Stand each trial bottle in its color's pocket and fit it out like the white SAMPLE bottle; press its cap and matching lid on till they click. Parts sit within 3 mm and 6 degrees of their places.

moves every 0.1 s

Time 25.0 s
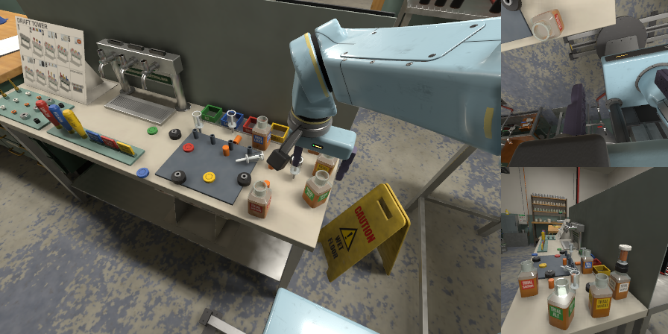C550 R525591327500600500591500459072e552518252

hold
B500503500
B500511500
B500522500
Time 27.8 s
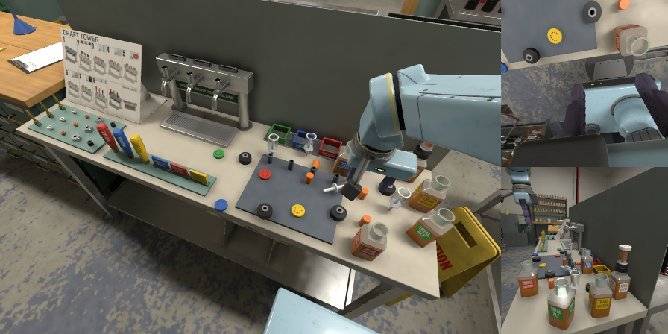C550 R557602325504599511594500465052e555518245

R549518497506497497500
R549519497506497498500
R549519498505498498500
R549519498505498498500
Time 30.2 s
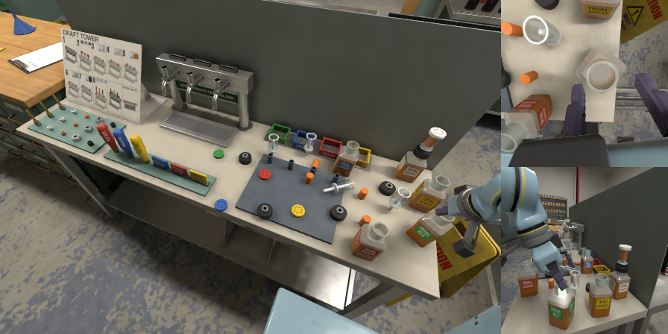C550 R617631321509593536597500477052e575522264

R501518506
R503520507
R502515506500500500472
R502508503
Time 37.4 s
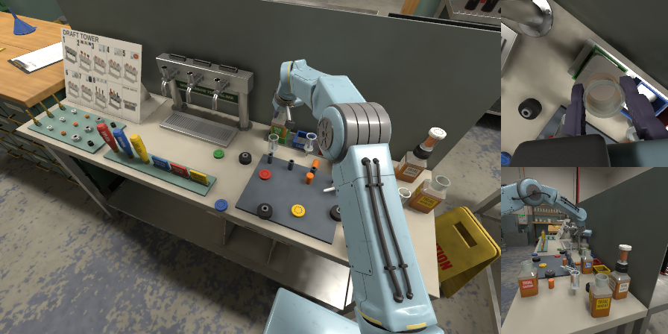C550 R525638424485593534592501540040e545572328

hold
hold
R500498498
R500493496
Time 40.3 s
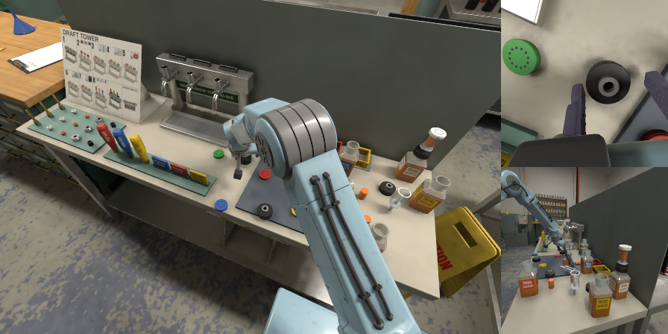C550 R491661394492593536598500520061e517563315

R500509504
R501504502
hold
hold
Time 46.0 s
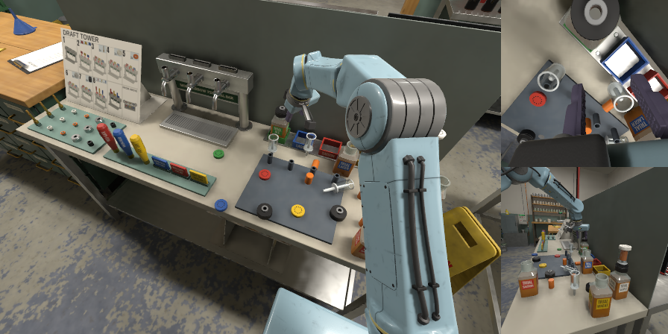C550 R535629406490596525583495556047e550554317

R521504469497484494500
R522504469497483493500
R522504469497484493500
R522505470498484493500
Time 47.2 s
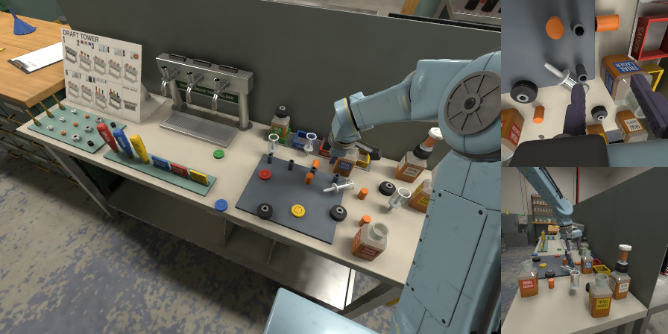C550 R564637367506598519521481596047e564535296

R523511475501485494500
R524513476502485493500
R523515476503485494500
R523517479503485494500
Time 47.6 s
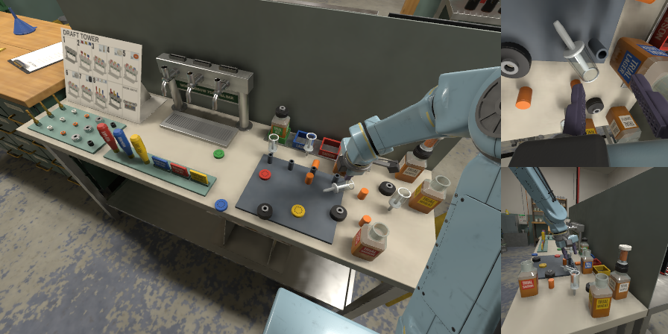C550 R574643357510597524496476597047e568532291

R523520485503486494500
R520523492503486495500
R513521501503488496500
R506516507503492497500
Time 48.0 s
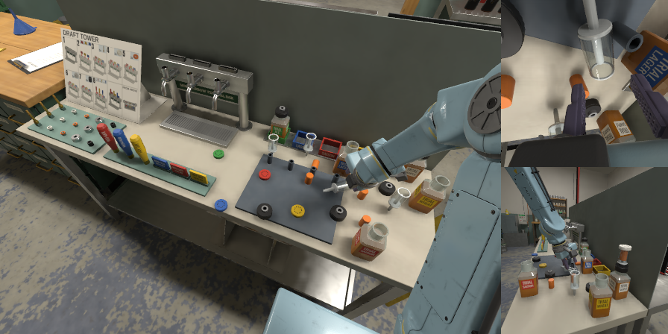C550 R581652355512595530476473593047e569535294

R501509506501496498500
hold
R500500500500500500500
hold
R500501501
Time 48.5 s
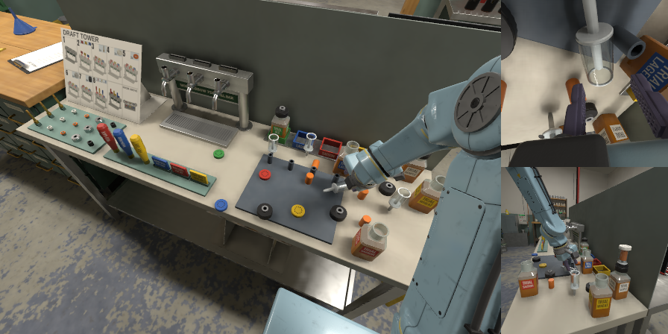C550 R582653356512594531474473593047e568536296

R500508502
R498516504
R498517505
R498514504500500500474
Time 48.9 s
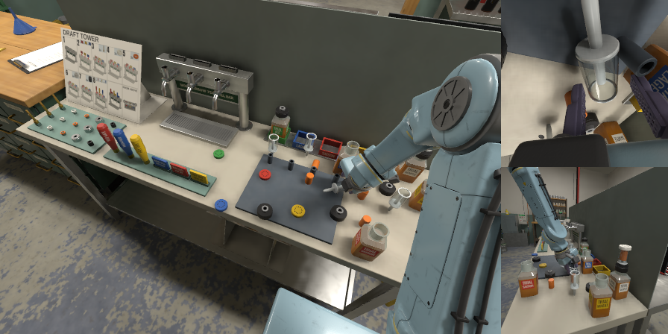C550 R581659357512594531474473593047e566539301

R499507503
R499502503
hold
hold
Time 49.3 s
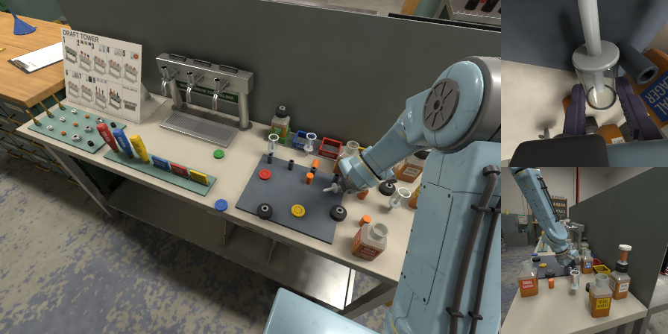C550 R581661358512594531474473593032e566541303

hold
hold
hold
R500492500
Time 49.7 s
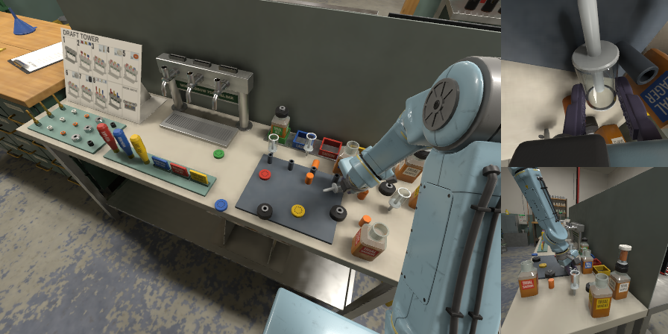C550 R581660358512594531474473593032e566541303

R500483499501500499500
R498476496501500495500
R495474494501500490500
R491472497501500488500
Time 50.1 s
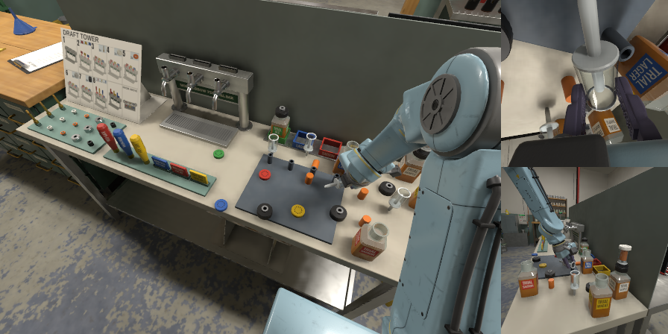C550 R579650357521592533471474592032e559536297

R487471501501500487500
R484470506502500485500e461493484
R481469510502500484500
R480468514503500483500
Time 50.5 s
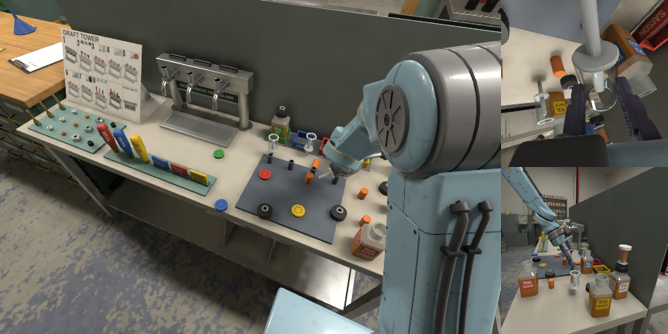C550 R573639359537586534467478592032e543532290

R478470516503499483500
R476471518503499482500
R477473520504499483500
R477474522504498483500
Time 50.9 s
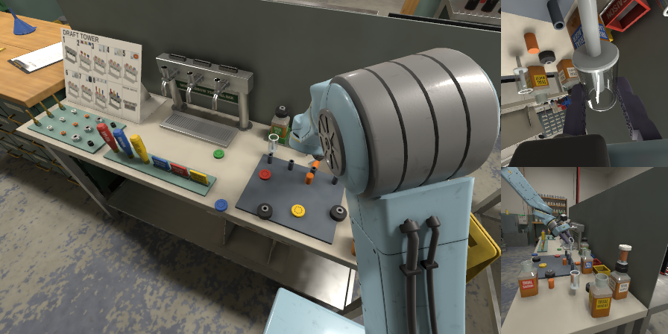C550 R562624368559570540460483590031e529533287

R477475523504498483500
R477477525505498483500
R476478527505498483500
R477479528505498483500
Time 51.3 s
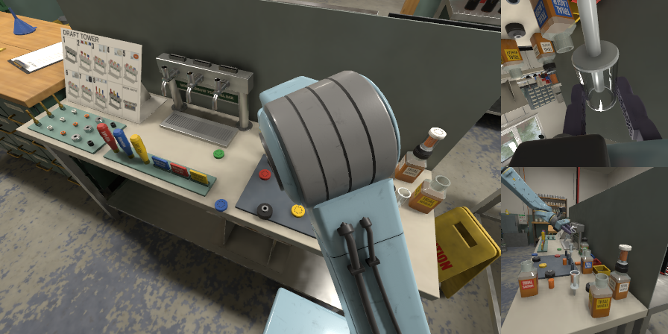C550 R552614379573550546454488588031e517539289

R478480530505498483500e468524510
R478482531505497484500e469527511
R478484532506497484500e472529513
R480486534507497483500
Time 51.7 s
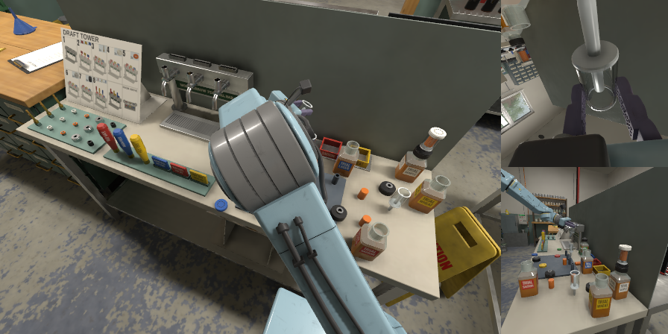C550 R543606392581528552448493585031e505550294

R481488536507496483500
R482492537506496484500
R485495537507496484500
R487499538507496484500
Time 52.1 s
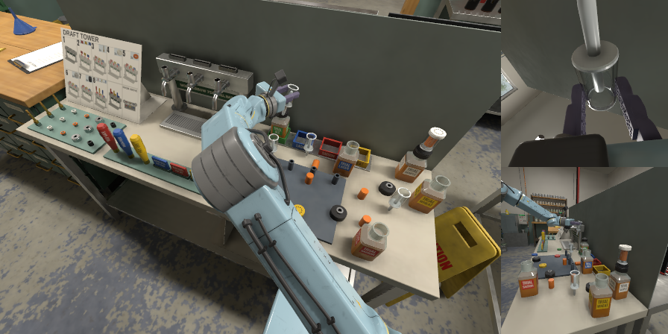C550 R536603408582502557443498582031e496567302

R490502538507496484500
R494504534506496487500
R497506525505496490500
R500505515503498494500
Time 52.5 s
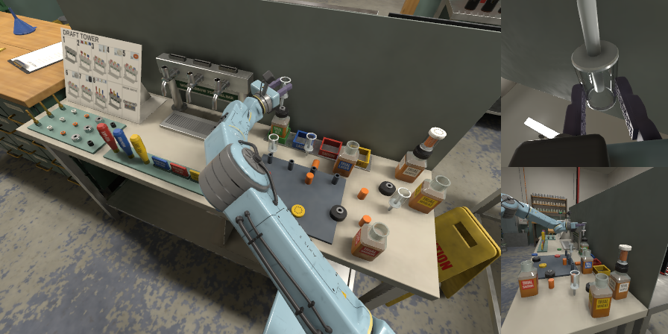C550 R533605421578483561438502579031e494584312

R500506508501499497500
R501504503
hold
R501500500500500500500
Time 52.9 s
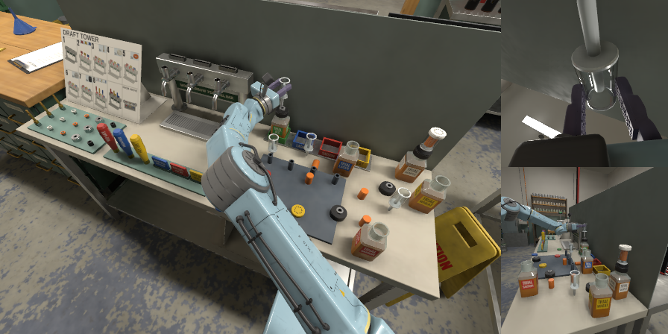C550 R533606422577482561438503578031e495587314

hold
hold
R502501500
R503502500
R503503500
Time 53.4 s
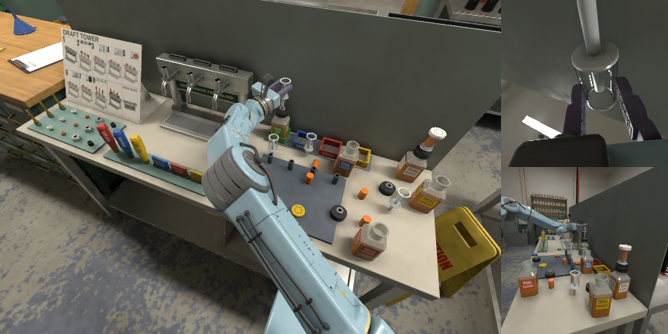C550 R534607422577482561438503579031e495587314

R501504500
R500506500
R500509500
R500515500
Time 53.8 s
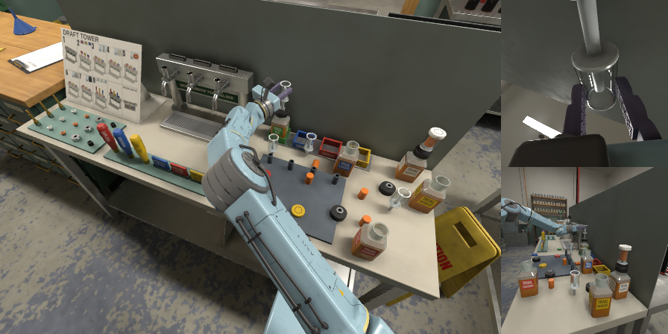C550 R534610422577482561438502578031e494589315

R500520500
R500520500
R500515500
R500509500
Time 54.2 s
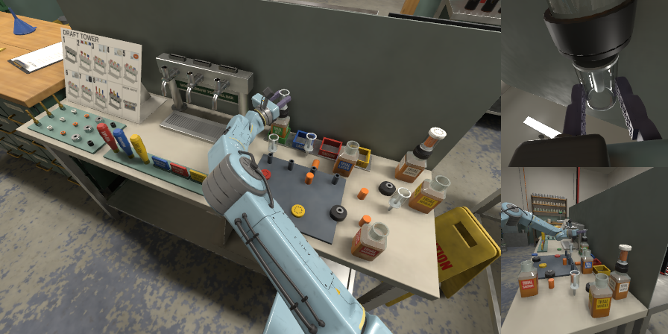C550 R534618422577482561438503579031e494594316

hold
hold
R500501500500500500510
R500501500500500500508
hold
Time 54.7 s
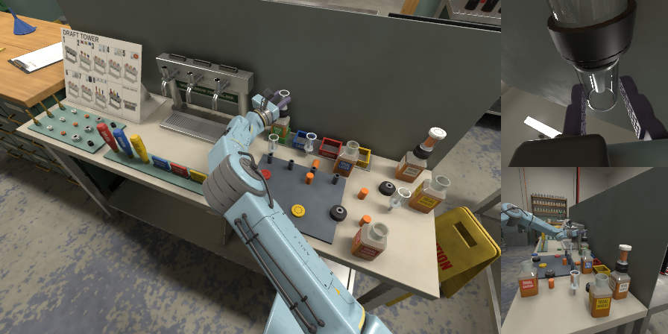C550 R534618422577481561438502579041e494595316

hold
R498500498
R495501494
R491502491
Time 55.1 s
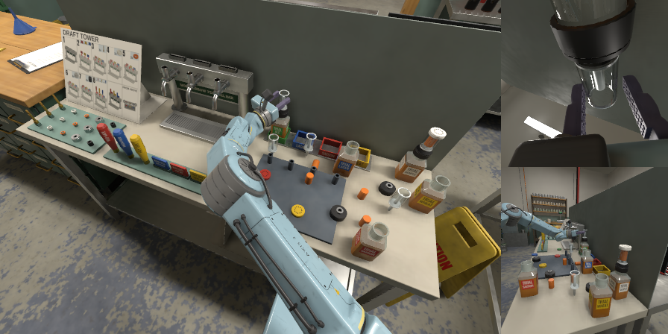C550 R533618421577482561438502579040e493594315

R488502489
R489503485498501502497
R493504479495502507500
R500505474492503511500
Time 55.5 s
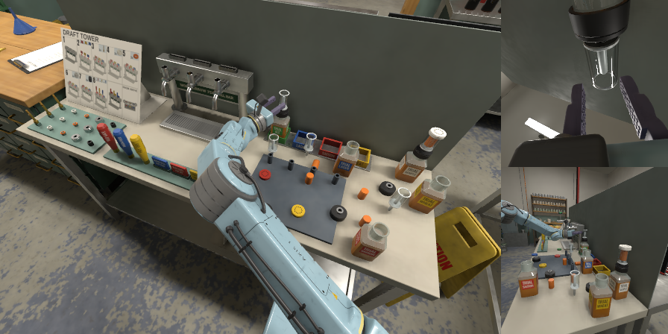C550 R529620415578487561439502579037e489590310

R508504471490504513500
R514505470489504515500
R517504470489504516500
R519504470490504515500
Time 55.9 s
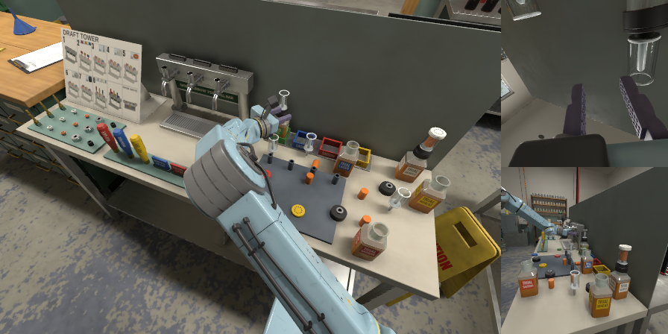C550 R534622402581513557443502582037e493571303

R520504471490505515500
R520505471490505516500
R520505472490504516500
R520505473491504516500
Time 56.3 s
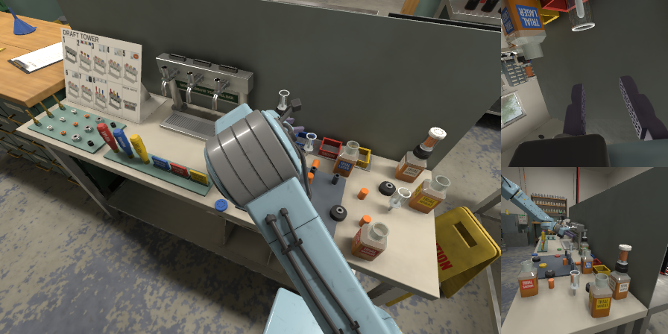C550 R542624389579539548447502585037e504555298

R520504473491504516500
R521505472491504516500
R521505473491504516500
R520505474491504516500
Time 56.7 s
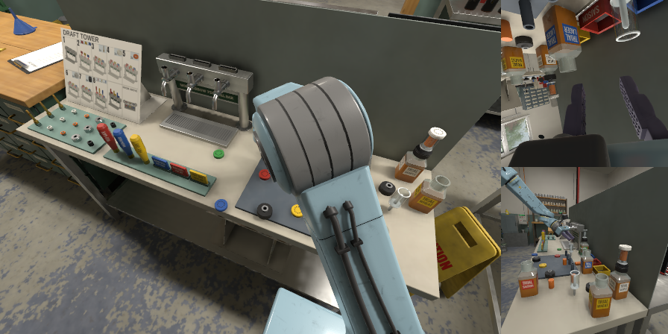C550 R551626377569562537452501588037e518542294

R520505473491505517500
R520505473492504517500
R520506473492504516500
R520506473492504516500
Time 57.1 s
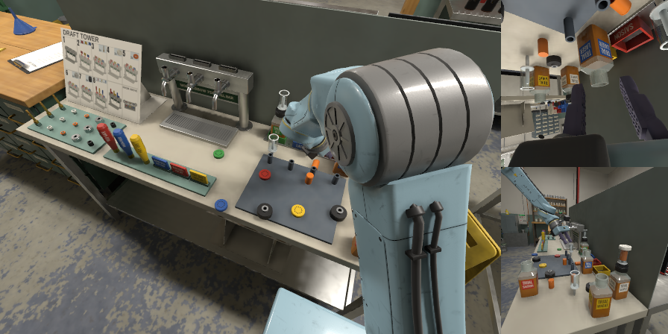C550 R559628365553581524457501590037e534534290

R520506474492504517500
R521506474493504517500
R520507475493504517500
R519508474493504517500
